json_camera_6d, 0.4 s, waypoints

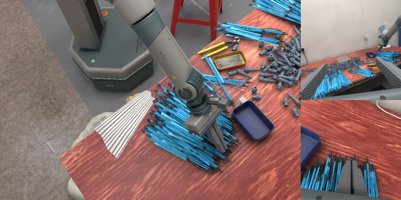R 231 153 877, 47 75 45, -66 65 -38, 3. L 297 -820 1079, 31 87 -40, -95 31 -6, 128. Camera 913, -9 -46 -88
{"right": {"position": [0.231, 0.153, 0.877], "rotation": [0.582, 0.120, -0.805, -0.661, 0.646, -0.381], "gripper": 0.003}, "left": {"position": [0.297, -0.820, 1.079], "rotation": [-0.069, -0.396, -0.916, -0.950, 0.307, -0.061], "gripper": 0.128}}

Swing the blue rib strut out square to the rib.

{"right": {"position": [0.206, 0.121, 0.843], "rotation": [0.582, 0.121, -0.804, -0.661, 0.647, -0.381], "gripper": 0.042}, "left": {"position": [0.297, -0.820, 1.079], "rotation": [-0.070, -0.397, -0.915, -0.950, 0.307, -0.061], "gripper": 0.128}}
